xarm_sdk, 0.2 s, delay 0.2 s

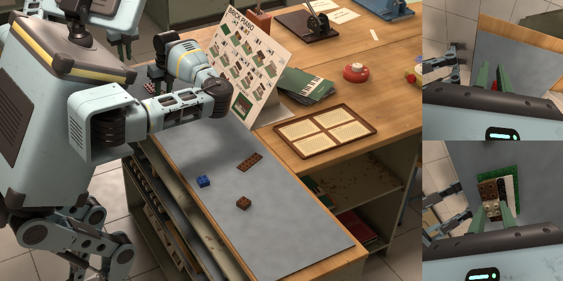R 419 50 885, -7 10 -99, 99 -13 -9, 30. L 429 333 895, 0 0 -100, 99 -13 0, 18. Base. Camera -414 -1357 1993, 46 62 -63, 80 -60 0
right.set_servo_cartesian([418.5, 50.2, 885.2, -175.0, -4.8, 81.8])
right.set_gripper_position(235)
left.set_servo_cartesian([429.1, 332.8, 895.1, -180.0, -0.1, 82.8])
left.set_gripper_position(138)
base.move(0.0, 0.0, 0.0)

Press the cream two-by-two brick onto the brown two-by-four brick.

right.set_servo_cartesian([416.4, 53.0, 881.1, -179.5, -0.5, 82.0])
right.set_gripper_position(0)
left.set_servo_cartesian([429.1, 332.8, 895.0, -179.9, -0.1, 82.7])
